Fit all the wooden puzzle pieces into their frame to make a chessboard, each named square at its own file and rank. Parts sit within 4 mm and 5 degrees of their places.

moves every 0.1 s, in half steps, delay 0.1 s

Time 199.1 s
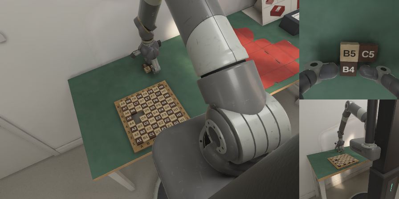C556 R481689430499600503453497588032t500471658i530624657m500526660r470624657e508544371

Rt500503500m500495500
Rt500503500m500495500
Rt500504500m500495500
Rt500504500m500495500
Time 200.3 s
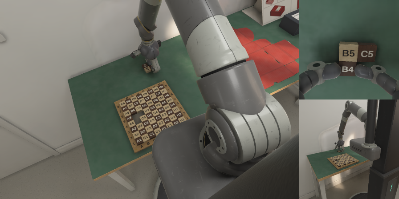C556 R481689430498600503453497588022t500474658i530623659m500519660r470621660e508543371

hold
Ri500502498
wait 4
R500490500
R500478500
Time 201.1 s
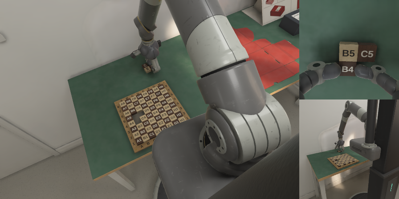C556 R481689430498600503453497588022t500474658i530625657m500519660r470626656e508543371

R500466500
R499460494498504499500
R495462475498516499500
R491468451500526500500
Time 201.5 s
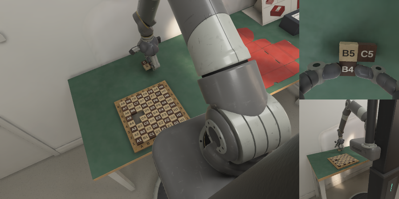C556 R481682429499600503454497589022t500474658i530625657m500519660r470626656e509539368

R489476440500532500500
R489484436500534500500
R489494436498534499500
R488498437498536499500
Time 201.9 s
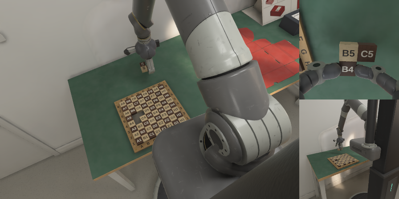C556 R479677417499600503476496597022t500474658i530625657m500519660r470626656e505529360

R488498437500536500500
R488500437500534500500
R488500437498534499500
R488500437498534499500
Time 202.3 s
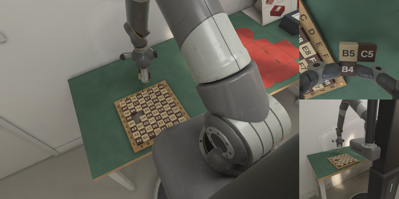C556 R476677403500600504504496600022t500474658i530625657m500519660r470626656e498524352

R488498437498534499500
R489500436498534499500
R489500436500534500500
R488500437500534500500
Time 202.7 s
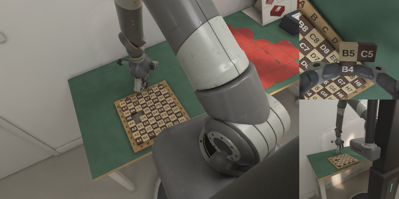C556 R474677388501600502531497595022t500474658i530625657m500519660r470626656e492521343

R488500437500534500500
R488500437500534500500
R488498437498534499500
R490500439498534499500
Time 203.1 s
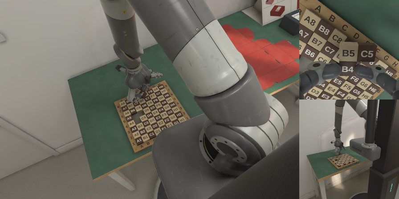C556 R471677374501600503556497583022t500474658i530625657m500519660r470626656e487518334

R489502436500534500500
R488504437500534500500
R488510437500534500500
R488516437500534500500
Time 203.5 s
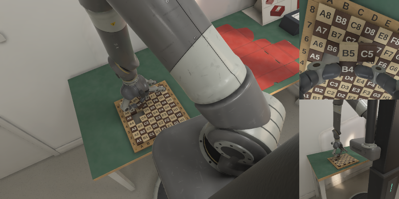C556 R469677360502600502576497565022t500474658i530625657m500519660r470626656e483516325

R492516447500528500500
R493512460499522502500
R496508473499514502500
R497504486500508500500
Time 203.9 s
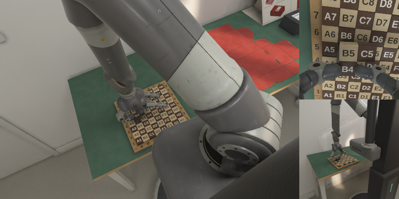C556 R467680348502600501589497546022t500474658i530625657m500519660r470626656e478517319

R499502494
hold
hold
hold
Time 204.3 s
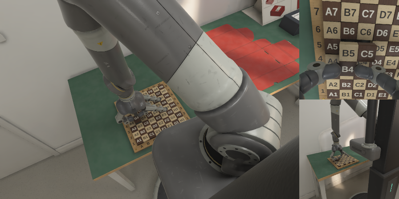C556 R467681346502600501590497543022t500474658i530625657m500519660r470626656e478518318

hold
R500504500
R500510500
R500512500
R500510500
